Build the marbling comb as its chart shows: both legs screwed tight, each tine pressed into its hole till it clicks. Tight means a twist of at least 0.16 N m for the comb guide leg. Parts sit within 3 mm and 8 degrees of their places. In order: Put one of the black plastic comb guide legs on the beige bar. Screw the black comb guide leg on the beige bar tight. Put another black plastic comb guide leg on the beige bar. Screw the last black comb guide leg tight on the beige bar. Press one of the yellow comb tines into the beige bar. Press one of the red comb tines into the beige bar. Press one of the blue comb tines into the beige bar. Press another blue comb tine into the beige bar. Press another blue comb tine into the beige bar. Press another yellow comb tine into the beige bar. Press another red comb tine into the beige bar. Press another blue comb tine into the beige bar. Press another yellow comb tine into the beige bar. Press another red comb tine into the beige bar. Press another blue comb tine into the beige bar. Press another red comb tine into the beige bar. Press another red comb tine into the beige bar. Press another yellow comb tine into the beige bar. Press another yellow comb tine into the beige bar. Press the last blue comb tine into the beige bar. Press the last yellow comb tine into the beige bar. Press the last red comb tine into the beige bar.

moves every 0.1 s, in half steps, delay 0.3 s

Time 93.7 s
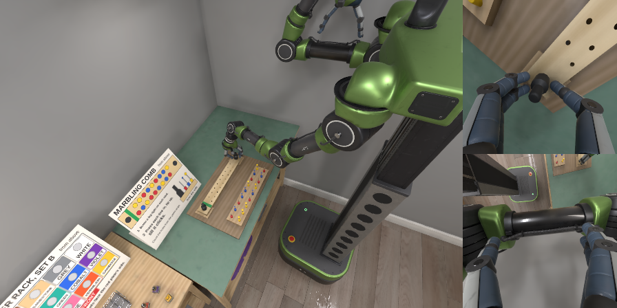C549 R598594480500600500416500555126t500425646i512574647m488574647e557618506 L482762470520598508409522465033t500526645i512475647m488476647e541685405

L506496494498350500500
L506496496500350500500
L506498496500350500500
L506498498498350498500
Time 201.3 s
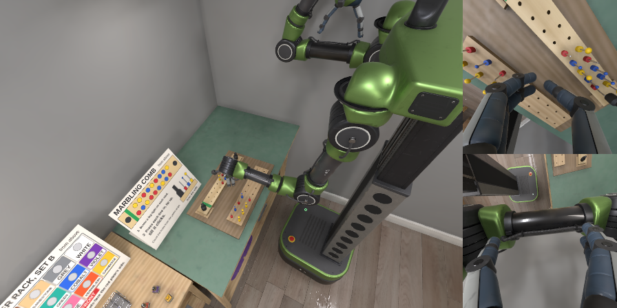C549 R598594479500600500416500555126t500425646i512574647m488574647e557618506 L480747410500600500476500597011t500515646i512486647m488486647e566702366

L528526478
hold
hold
hold
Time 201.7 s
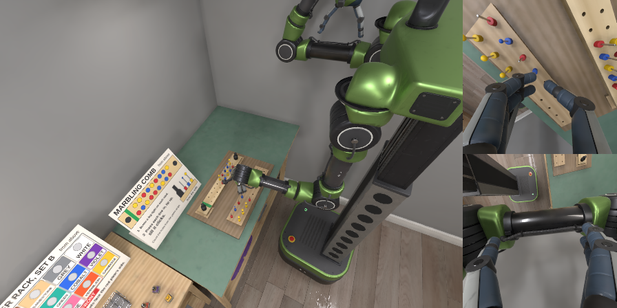C549 R598594480500600500416500555126t500425646i512574647m488574647e557618506 L490751402500600500465500594011t500515646i512486647m488486647e579703362

hold
L502518498t500502500i500498500m500498500
L502536498
L502556498
L502564498
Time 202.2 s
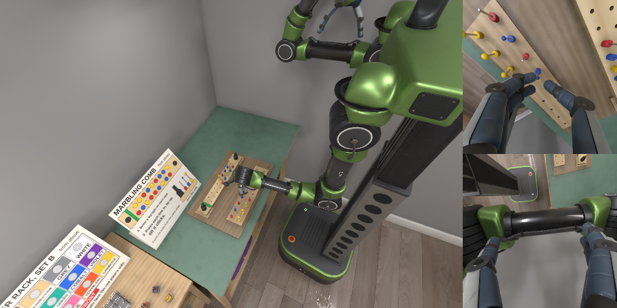C549 R598594480500600500416500555126t500425646i512574647m488574647e557618506 L490752401500600500465500594012t500515646i512486647m488486647e579703362

L502558498
L502546500
L502528500
hold
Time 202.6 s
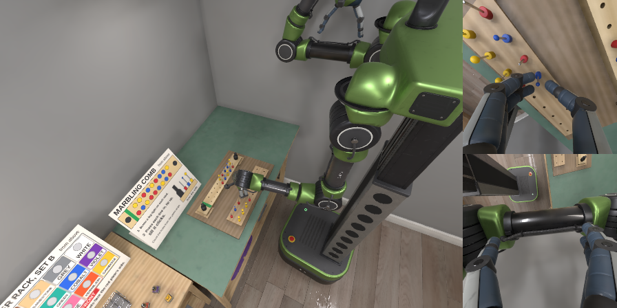C549 R598594480500600500416500555126t500425646i512574647m488574647e557618506 L490760401500600500465500594015t500517646i512484647m488484647e580703362

hold
hold
hold
Lt500495500i500505500m500505500
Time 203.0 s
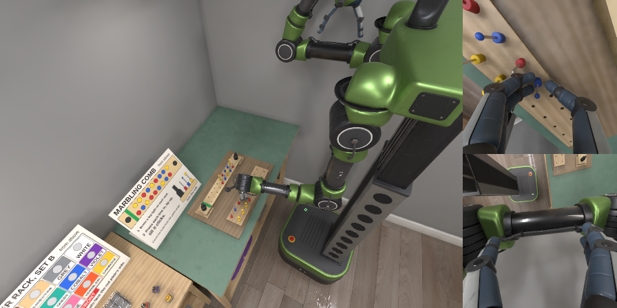C549 R598594480500600500416500555126t500425646i512574647m488574647e557618506 L490765401500600500465500594015t500517646i512484647m488484647e579703362

hold
Lt500495500i500505500m500505500
Lt500495500i500505500m500505500
Lt500495500i500505500m500505500
Lt500499500i500505500m500503500
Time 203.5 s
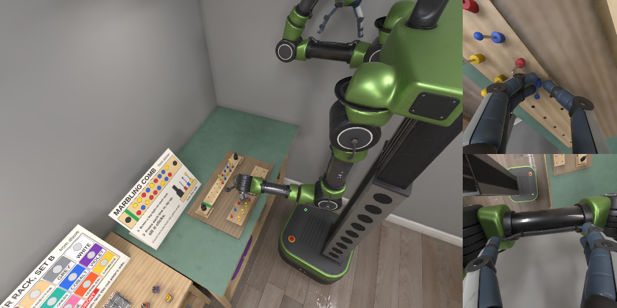C549 R598594480500600500416500555126t500425646i512574647m488574647e557618506 L490765401500600500465500594006t500512646i512489647m488489647e580703362

L502490498t500497499i500502499m500502499
L502472498t500495497i500503498m500503498
L500446500
L500418500t500494497i500505498m500505498
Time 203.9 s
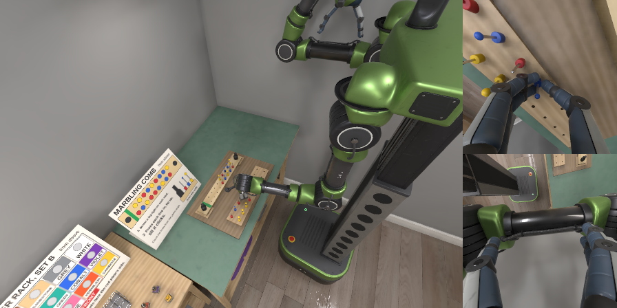C549 R598594480500600500416500555126t500425646i512574647m488574647e557618506 L490765401500600500465500594003t500511646i512491648m488491647e580703362

L485408511498502500500t500494498
L456412528498504500500
L424432548500508500500
L399458564500512500500
